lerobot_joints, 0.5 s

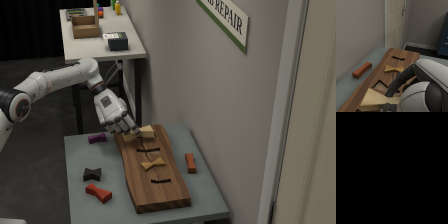R joints -68 44 59 -81 112 118, 503 557 90, 49 17 -85, 32 -95 0, 0, tips 29 57 177, 32 91 178, 8 57 91, -14 54 83, -30 53 77. Torso joints 387. Base. Camera 754 -1006 1090, -7 86 -50, 100 8 1
{"j1.pos": -67.9, "j2.pos": 43.5, "j3.pos": 59.3, "j4.pos": -81.5, "j5.pos": 111.5, "j6.pos": 118.2, "grip.pos": 0, "thumb_x.pos": 29.1, "thumb_y.pos": 57.1, "thumb_z.pos": 177.2, "index_x.pos": 32.2, "index_y.pos": 91.1, "index_z.pos": 177.6, "middle_x.pos": 7.6, "middle_y.pos": 56.8, "middle_z.pos": 90.9, "ring_x.pos": -13.7, "ring_y.pos": 53.7, "ring_z.pos": 83.1, "little_x.pos": -30.1, "little_y.pos": 53.3, "little_z.pos": 77.4, "t1.pos": 387.4, "forward.pos": 0.0, "left.pos": 0.0, "turn_left.pos": 0.0}

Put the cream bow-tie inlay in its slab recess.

{"j1.pos": -67.9, "j2.pos": 44.3, "j3.pos": 58.2, "j4.pos": -81.8, "j5.pos": 111.8, "j6.pos": 118.2, "grip.pos": 0, "thumb_x.pos": 32.1, "thumb_y.pos": 81.7, "thumb_z.pos": 167.6, "index_x.pos": 29.7, "index_y.pos": 72.3, "index_z.pos": 171.2, "middle_x.pos": 7.6, "middle_y.pos": 56.3, "middle_z.pos": 91.3, "ring_x.pos": -14.1, "ring_y.pos": 53.1, "ring_z.pos": 83.2, "little_x.pos": -29.3, "little_y.pos": 53.5, "little_z.pos": 77.6, "t1.pos": 387.5, "forward.pos": 0.0, "left.pos": 0.0, "turn_left.pos": 0.0}
